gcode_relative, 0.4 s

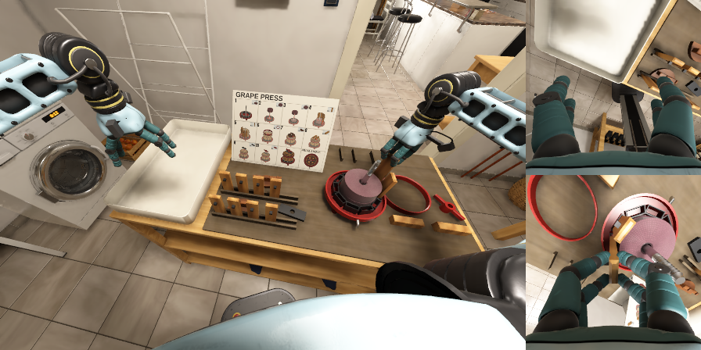R 401 -517 1053, 0 2 -100, -21 98 2, 6, tips 19 -11 131, 19 12 131, -19 11 131, -19 -12 130. L 529 201 1129, 0 0 -100, 0 -100 0, 112, tips 19 66 131, 19 -66 131, -19 -66 131, -19 66 131. Base. Camera 127 -20 1461, 60 -15 -79, -25 -97 0

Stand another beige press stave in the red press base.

T1 G91 G1 X-0.3 Y0.7 Z-27.4 A0.0 B0.0 C0.0 S0.0
